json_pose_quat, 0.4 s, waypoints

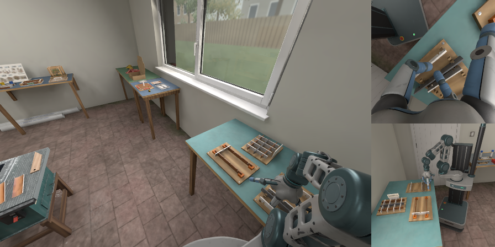R 265 -288 75, 0 0 -100, 48 -88 0, 11, tips 0 -15 158, 124 0 139, 0 15 158, -124 0 138. Base. Camera 26 152 712, 81 -9 -57, -11 -99 0
{"arm": {"position": [0.265, -0.288, 0.075], "rotation": [0.000, 0.969, 0.249, 0.000], "gripper": 0.011, "thumb": [0.000, -0.015, 0.158], "index": [0.124, 0.000, 0.139], "middle": [0.000, 0.015, 0.158], "ring": [-0.124, 0.000, 0.138]}, "base": [0.000, 0.000, 0.000]}

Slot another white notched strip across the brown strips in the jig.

{"arm": {"position": [0.244, -0.294, 0.066], "rotation": [0.000, 0.973, 0.232, 0.000], "gripper": 0.010, "index": [0.124, 0.000, 0.138], "middle": [0.000, 0.014, 0.158], "ring": [-0.123, 0.000, 0.138]}}
